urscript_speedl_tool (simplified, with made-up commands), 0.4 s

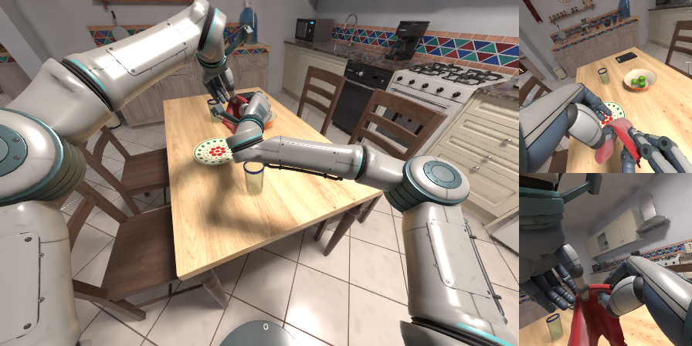R -44 213 536, -42 32 85, 69 -50 53, 0, tips 17 44 119, 21 58 122, 4 58 122, -12 54 120, -28 55 107. L -87 202 561, 30 94 18, 50 0 -87, 18, tips 15 -31 122, 21 -65 123, 4 -64 123, -13 -62 120, -28 -66 108. Camera 540, 0 69 73, 100 0 0

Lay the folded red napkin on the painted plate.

right: speedl(in_tool([0.000, 0.000, 0.000, 0.00, 0.00, 0.00]), a=5)
right: rq_move(254)
right: set_thumb([0.000, 0.000, 0.000])
right: set_index([0.000, 0.000, 0.000])
right: set_middle([0.000, 0.000, 0.000])
right: set_ring([0.000, 0.000, 0.000])
right: set_little([0.000, 0.000, 0.000])
left: speedl(in_tool([-0.002, -0.011, -0.001, 0.00, 0.00, 0.00]), a=5)
left: rq_move(165)
left: set_thumb([0.000, 0.018, 0.000])
left: set_index([0.000, -0.018, 0.001])
left: set_middle([0.000, -0.017, 0.001])
left: set_ring([0.000, -0.018, -0.002])
left: set_little([-0.001, -0.019, 0.000])
